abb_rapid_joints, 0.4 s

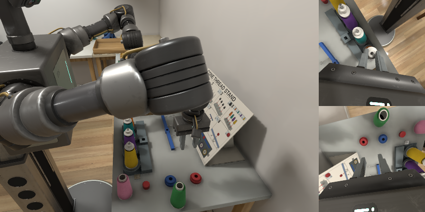R joints 118 29 -124 107 -65 18 -102, 519 -241 182, 0 0 -100, -100 6 0, 36. L joints 107 28 -105 128 -55 23 -125, 343 98 180, -33 -27 -91, -64 77 0, 21. Torso joints 698. Base. Camera 291 -661 675, 22 79 -57, 96 -27 1
T_ROB_R: MoveAbsJ [118.0,28.7,-123.9,106.6,-64.6,17.9,-102.2], vmax, fine, tool0;
T_ROB_R: g_MoveTo 35.6;
T_ROB_L: MoveAbsJ [106.9,27.8,-105.4,128.4,-54.6,22.7,-125.2], vmax, fine, tool0;
T_ROB_L: g_MoveTo 20.6;
Set_torso [698.0];
Set_base [0.0,0.0,0.0];

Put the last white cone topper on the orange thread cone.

T_ROB_R: MoveAbsJ [118.0,28.7,-123.9,106.5,-64.6,18.0,-102.3], vmax, fine, tool0;
T_ROB_L: MoveAbsJ [104.5,27.4,-106.5,127.7,-54.6,20.2,-126.8], vmax, fine, tool0;
T_ROB_L: g_MoveTo 0.5;
